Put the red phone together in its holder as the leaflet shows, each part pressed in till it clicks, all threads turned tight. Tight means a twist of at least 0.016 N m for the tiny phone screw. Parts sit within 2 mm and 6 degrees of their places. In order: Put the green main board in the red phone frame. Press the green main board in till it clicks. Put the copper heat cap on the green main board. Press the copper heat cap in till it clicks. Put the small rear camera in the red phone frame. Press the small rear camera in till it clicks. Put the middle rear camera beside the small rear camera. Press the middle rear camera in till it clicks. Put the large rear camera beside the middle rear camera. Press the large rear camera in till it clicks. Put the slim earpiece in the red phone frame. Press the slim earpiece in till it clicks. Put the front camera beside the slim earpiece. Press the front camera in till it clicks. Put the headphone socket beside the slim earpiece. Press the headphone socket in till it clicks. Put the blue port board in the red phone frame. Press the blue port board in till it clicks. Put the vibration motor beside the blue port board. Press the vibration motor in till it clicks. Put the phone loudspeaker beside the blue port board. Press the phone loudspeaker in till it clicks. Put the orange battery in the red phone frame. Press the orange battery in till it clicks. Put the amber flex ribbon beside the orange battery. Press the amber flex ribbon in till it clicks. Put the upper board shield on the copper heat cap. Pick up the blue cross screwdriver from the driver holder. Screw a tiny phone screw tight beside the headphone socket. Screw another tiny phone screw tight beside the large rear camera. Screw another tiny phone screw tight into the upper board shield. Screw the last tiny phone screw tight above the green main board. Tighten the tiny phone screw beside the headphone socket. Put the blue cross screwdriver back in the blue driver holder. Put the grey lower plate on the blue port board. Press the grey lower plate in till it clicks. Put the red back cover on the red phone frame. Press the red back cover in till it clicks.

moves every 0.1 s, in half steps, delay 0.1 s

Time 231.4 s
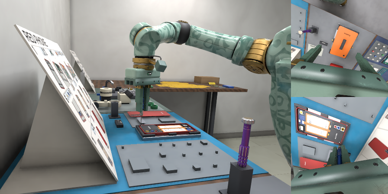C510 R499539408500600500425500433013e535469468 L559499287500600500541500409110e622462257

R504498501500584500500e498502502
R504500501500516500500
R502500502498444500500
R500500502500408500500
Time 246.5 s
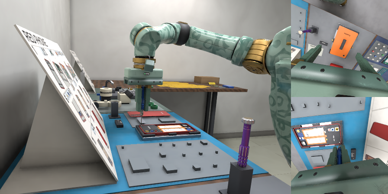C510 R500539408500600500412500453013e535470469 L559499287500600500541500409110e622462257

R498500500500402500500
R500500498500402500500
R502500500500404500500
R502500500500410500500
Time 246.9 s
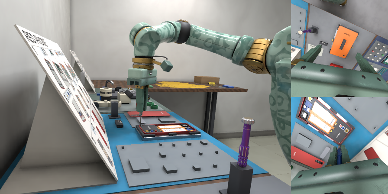C510 R499539408500600500466500406013e536468468 L559499287500600500541500409110e622461257

R502500500500442500500
hold
hold
hold
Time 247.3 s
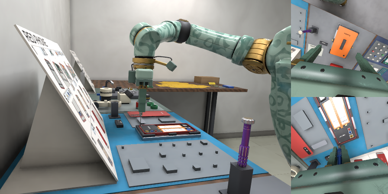C510 R499539408499600500509500400013e536468468 L559499287500600500541500409110e622461257

R500502502498550500500
R500502502498598500500e500502500
R500504502500618498500
R500506500500620498500
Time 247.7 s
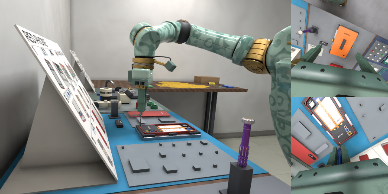C510 R499539408499600500474499403013e536468468 L559498287500600500541500409110e622461257

R500508500500620500500
R500510502500620500500
R502510502500620500500
R502510502500620498500
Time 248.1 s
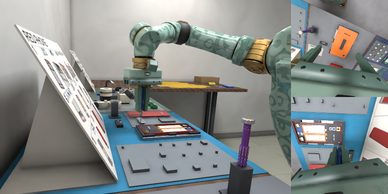C510 R499539407499600500409499458013e535470468 L559498287500600500541500409110e622462257

R502510502500620498500
R505510503500620498500e498510502
R504510501500620498500e498508500
R504510501500620498500e498508500
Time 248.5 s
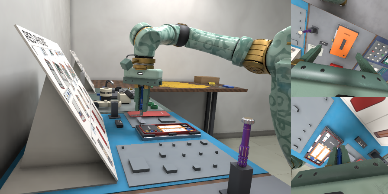C510 R499539408499600500410499544013e535471469 L559499287500600500541500409110e622461257

R504510501499620496500
R504510499499620496500
R504510499499620496500
R504510499500620498500
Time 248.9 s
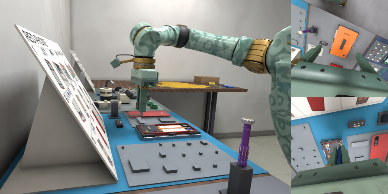C510 R499539408499600500477499597013e535473469 L559499287500600500541500409110e622461257

R504510499498622498500
R504510499498620498500e498512502
R504510497498620498500e498510500
R504510497498620498500e499516504
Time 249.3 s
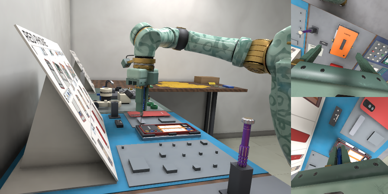C510 R499539408498600501561500579013e534475469 L559498287500600500541500409110e622461257

R504510497496620499500e499516504
R504510497495620497500
R502510500497620496500
R500510502500612498500
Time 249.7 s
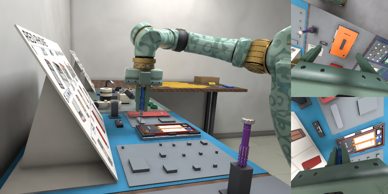C510 R499539407499600500600501504013e534477470 L559498287500600500541500409110e622462257

R500510502500572498500
hold
R500510502500506500500
hold
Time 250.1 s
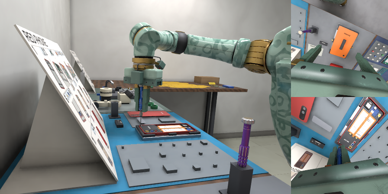C510 R499539407500600500588500452013e534479470 L559498287500600500541500409110e622461257

hold
R500500502
R500492502502494500500
R500490502500452500500
